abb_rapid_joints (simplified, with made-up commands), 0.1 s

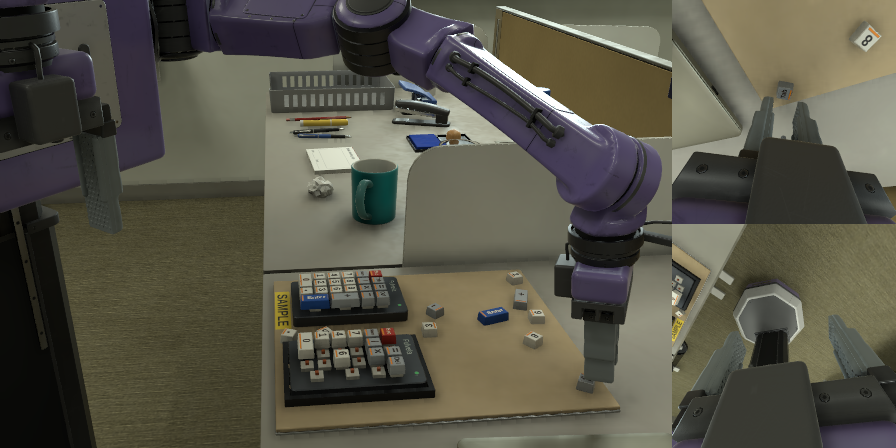R joints 152 47 47 124 -26 -93 85, 387 -175 271, 0 0 -100, 0 -100 0, 94. L joints 93 19 57 44 -46 -76 -130, 687 241 45, 12 2 -99, -14 99 0, 24. Torso joints 689. Base. Camera 794 -404 466, -52 75 -40, 82 57 -1
T_ROB_R: MoveAbsJ [151.5,46.6,47.4,124.1,-25.8,-92.5,85.3], v10, fine, tool0;
T_ROB_R: g_MoveTo 94.0;
T_ROB_L: MoveAbsJ [92.8,19.2,56.9,44.0,-46.3,-76.0,-129.5], v10, fine, tool0;
T_ROB_L: g_MoveTo 24.4;
Set_torso [689.3];
Set_base [0.0,0.0,0.0];

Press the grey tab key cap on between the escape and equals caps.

T_ROB_L: MoveAbsJ [91.0,18.4,57.1,42.2,-46.6,-74.4,-131.3], v80, fine, tool0;
Set_base [0.2,0.0,0.0];
